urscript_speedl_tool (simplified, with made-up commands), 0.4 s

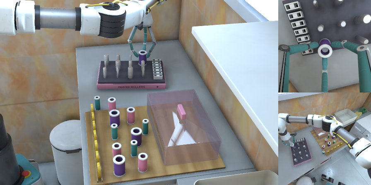R 21 763 1385, 0 100 0, -76 0 65, 40, tips 0 -25 199, 22 13 199, -23 14 199. Base. Camera 1678, 0 58 82, 100 0 0

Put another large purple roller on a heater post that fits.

speedl(in_tool([0.002, 0.000, -0.029, 0.00, 0.00, 0.00]), a=5)
rq_move(189)
set_thumb([0.000, 0.000, 0.000])
set_index([0.000, 0.000, 0.000])
set_middle([0.000, 0.000, 0.000])
set_base([0.000, 0.000, 0.000])
